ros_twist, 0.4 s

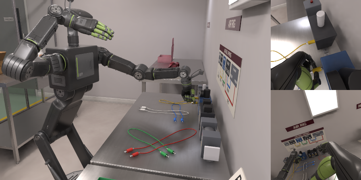R 333 -138 481, 21 80 -56, 98 -19 10, 96, tips 15 -12 123, 21 106 124, 4 106 125, -13 107 122, -28 104 102. L 699 311 41, 46 -31 -84, 32 -82 47, 1, tips 18 -35 106, 19 -58 108, 6 -45 63, -10 -43 55, -22 -42 50. Base. Camera 970 -1037 520, -44 85 -28, 89 46 0

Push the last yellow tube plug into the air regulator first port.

right_twist: {linear: {x: 0.001, y: 0.001, z: 0.000}, angular: {x: 0.00, y: 0.00, z: 0.00}}
right_gripper: {position: 0.096}
right_thumb: {thumb_x: 0.000, thumb_y: 0.000, thumb_z: 0.000}
right_index: {index_x: 0.000, index_y: 0.000, index_z: 0.000}
right_middle: {middle_x: 0.000, middle_y: 0.000, middle_z: 0.000}
right_ring: {ring_x: 0.000, ring_y: 0.000, ring_z: 0.000}
right_little: {little_x: 0.000, little_y: 0.000, little_z: 0.000}
left_twist: {linear: {x: 0.032, y: 0.000, z: 0.001}, angular: {x: 0.00, y: 0.00, z: 0.00}}
left_gripper: {position: 0.000}
left_thumb: {thumb_x: 0.003, thumb_y: -0.018, thumb_z: -0.011}
left_index: {index_x: 0.002, index_y: 0.017, index_z: -0.016}
left_middle: {middle_x: 0.000, middle_y: 0.000, middle_z: 0.000}
left_ring: {ring_x: 0.000, ring_y: 0.000, ring_z: 0.000}
left_little: {little_x: 0.000, little_y: 0.000, little_z: 0.000}
cmd_vel: {linear: {x: 0.000, y: 0.000}, angular: {z: 0.000}}
